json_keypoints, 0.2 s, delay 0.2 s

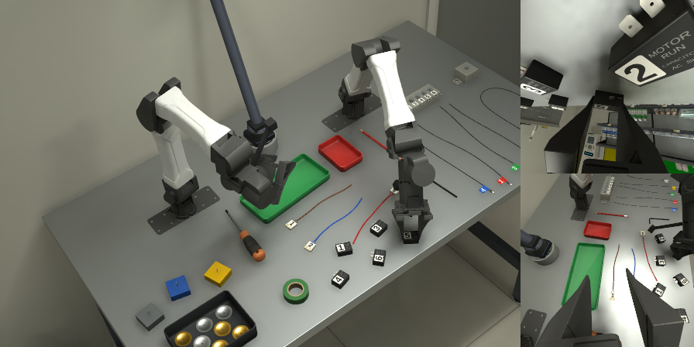R 277 -100 226, -16 73 -66, 93 33 14, 54. L 520 98 16, 50 -38 -78, 60 80 0, 37. Camera 1303 -730 1441, -61 33 -72, 57 82 -10
{"right": {"points": [296.9, -187.9, 305.0, 242.9, -111.9, 220.9, 312.0, -87.6, 230.9]}, "left": {"points": [459.6, 143.1, 109.6, 537.3, 120.8, 16.4, 503.0, 75.2, 16.3]}}

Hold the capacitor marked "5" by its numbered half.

{"right": {"points": [296.9, -187.9, 304.9, 242.8, -112.0, 220.7, 312.1, -87.7, 230.8]}, "left": {"points": [435.9, 145.3, 145.6, 511.1, 105.6, 57.8, 477.2, 73.2, 56.0]}}
